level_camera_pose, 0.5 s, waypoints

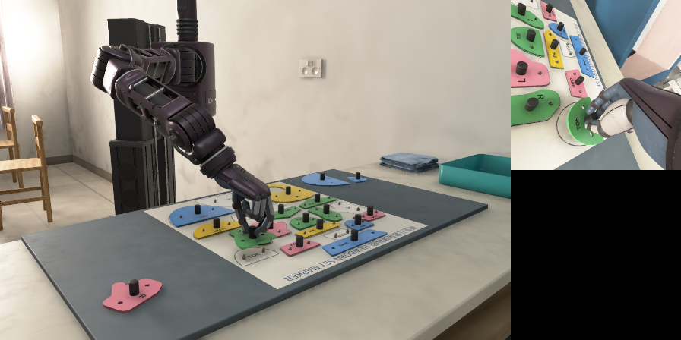R -6 267 699, 1 100 -1, 99 -1 -16, 7, tips 12 30 105, 20 49 105, 5 50 106, -9 35 51, -18 33 46. Base. Camera 333, 0 23 97, 100 0 0
R498567425501600499599499484007t500500500i500500500m500500500r500500500l500500500 B500500500

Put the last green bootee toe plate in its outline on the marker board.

R499574425501600499598499481000t500506498i499497499m500496499l501500501
